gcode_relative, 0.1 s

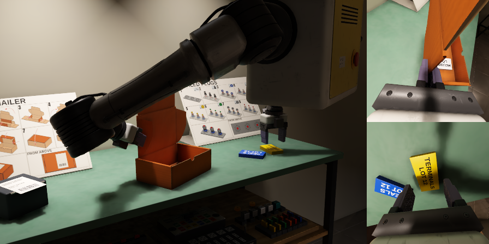R 271 -480 54, 0 0 -100, -60 -80 1, 66. L 517 34 135, -5 -86 -50, -100 6 0, 5. Base. Camera -285 900 442, 57 -79 -21, -81 -58 -2

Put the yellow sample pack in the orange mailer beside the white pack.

T1 G91 G1 X1.5 Y-1.7 Z-9.0 A0.0 B0.0 C0.0 S62.9
T2 G91 G1 X0.0 Y0.0 Z0.0 A0.0 B0.0 C0.0 S0.7
